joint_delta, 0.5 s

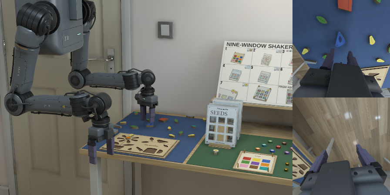R joints -22 -4 8 122 -3 -100 13, 300 -280 65, 0 0 -100, -34 -94 0, 94. L joints -12 6 -8 112 28 -100 43, 352 254 47, 0 -1 -100, 88 -48 0, 43. Torso joints 547. Base. Camera 835 -1776 720, -23 94 -26, 97 23 0

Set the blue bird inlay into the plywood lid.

R500501500500500500500500 L510480559473475514417500 B500500500
